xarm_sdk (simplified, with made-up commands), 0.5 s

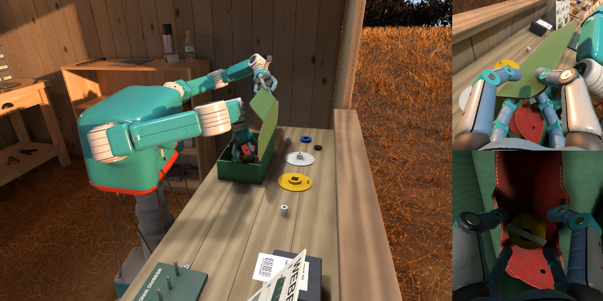R 425 86 844, 22 -2 -97, -59 79 -15, 66, tips 0 -40 123, 39 0 123, 0 40 123, -40 0 123. L 497 201 1085, 23 -90 -36, -39 -43 81, 26, tips 0 21 123, 20 0 123, 0 -19 123, -19 0 123. Base. Camera 540 -960 1401, -17 88 -45, 98 17 -5
right.set_servo_cartesian([424.8, 85.5, 843.8, -171.0, 9.3, -141.9])
right.set_gripper_position(446)
right.move_thumb(0.0, -40.0, 123.0)
right.move_index(39.4, 0.0, 123.2)
right.move_middle(0.0, 39.6, 123.3)
right.move_ring(-39.8, 0.0, 123.1)
left.set_servo_cartesian([497.4, 200.9, 1085.4, 113.8, -27.1, 3.2])
left.set_gripper_position(179)
left.move_thumb(0.0, 21.4, 123.4)
left.move_index(19.6, 0.0, 123.2)
left.move_middle(0.0, -18.5, 122.8)
left.move_ring(-19.5, 0.0, 123.2)
base.move(0.0, 0.0, 0.0)

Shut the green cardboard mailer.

right.set_servo_cartesian([425.5, 85.0, 840.2, -170.8, 9.3, -141.9])
right.set_gripper_position(473)
right.move_thumb(0.0, -40.2, 123.1)
right.move_index(44.4, 0.0, 124.1)
right.move_middle(0.0, 44.1, 123.1)
right.move_ring(-40.2, 0.0, 123.1)
left.set_servo_cartesian([499.4, 199.2, 1064.6, 112.3, -48.8, 1.9])
left.move_thumb(0.0, 17.4, 122.5)
left.move_index(19.3, 0.0, 123.3)
left.move_middle(0.0, -22.5, 123.8)
left.move_ring(-19.8, 0.0, 123.3)
base.move(0.2, 0.0, 0.0)
